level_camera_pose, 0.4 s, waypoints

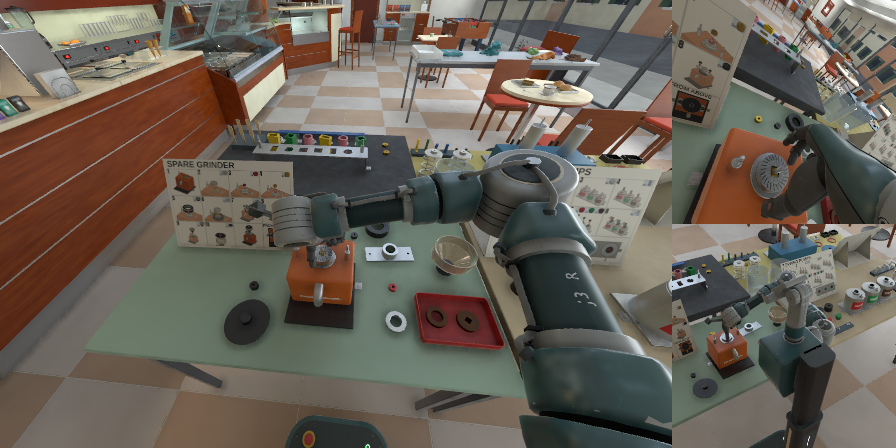R -36 455 352, 0 100 -1, 43 1 90, 69, tips 15 -2 125, 20 97 126, 5 65 115, -10 40 65, -22 40 58. Base. Head 6 46. Camera 635, 0 72 69, 100 0 0
R491614338500600499543501590069t500500500i500500500m500500500r500500500l500500500 B500500500 E500500

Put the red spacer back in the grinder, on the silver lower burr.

R491614338500600499543501590071t501491498i495508498m501478462r500500502l501499502
